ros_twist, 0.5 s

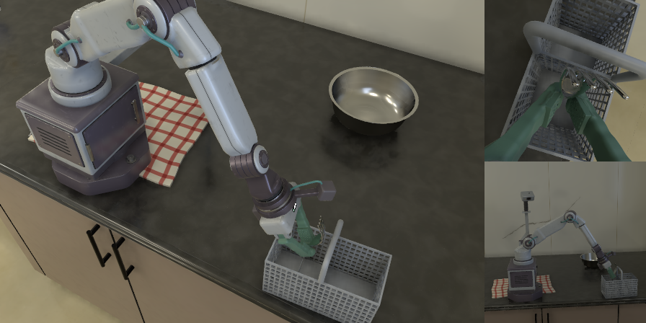R 551 -68 129, 49 12 -87, 19 -98 -2, 5. Camera 652 -503 825, -32 59 -74, 88 48 1

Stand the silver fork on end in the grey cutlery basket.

twist: {linear: {x: 0.000, y: 0.000, z: -0.013}, angular: {x: 0.00, y: 0.00, z: 0.00}}
gripper: {position: 0.000}
